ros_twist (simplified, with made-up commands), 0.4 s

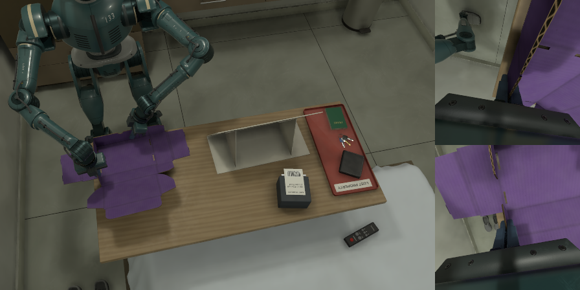R 577 -141 871, -6 4 -100, 0 100 4, 2. L 420 25 835, 0 -43 -90, 100 -4 2, 3. Base. Camera 1357 48 2283, -47 19 -86, 31 95 4

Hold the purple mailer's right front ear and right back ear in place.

right_twist: {linear: {x: -0.019, y: 0.001, z: -0.001}, angular: {x: -0.02, y: -0.28, z: -0.01}}
right_gripper: {position: 0.000}
left_twist: {linear: {x: 0.000, y: 0.000, z: 0.000}, angular: {x: 0.00, y: 0.00, z: 0.00}}
left_gripper: {position: 0.000}
cmd_vel: {linear: {x: 0.000, y: 0.000}, angular: {z: 0.000}}
